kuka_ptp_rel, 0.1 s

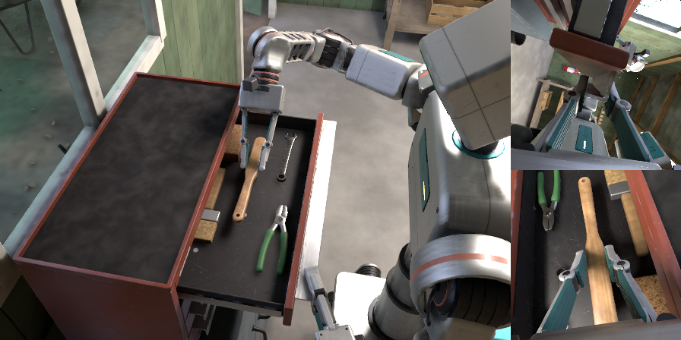R joints 90 28 -62 100 -99 89 -42, 501 22 1216, 0 69 -72, 100 0 0, 29. L joints 7 27 51 137 -95 116 36, 330 305 1212, 37 -93 -6, 11 -2 99, 26. Torso joints 318. Camera 345 769 1989, 14 -68 -72, -98 -20 0

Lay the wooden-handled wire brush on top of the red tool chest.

R: PTP_REL {A1 1.55, A2 -0.51, A3 0.31, A4 -1.29, A5 0.62, A6 1.15, A7 -0.36}
R: GRIP(9.4)
L: GRIP(0.0)
